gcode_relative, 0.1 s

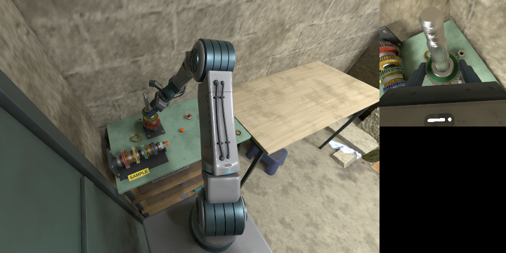R 647 53 165, 27 66 -70, 92 -39 0, 70. Camera -5 117 747, 60 -28 -75, -42 -91 0

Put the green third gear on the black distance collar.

G91 G1 X0.0 Y0.1 Z-0.5 A0.0 B0.0 C0.0 S82.9
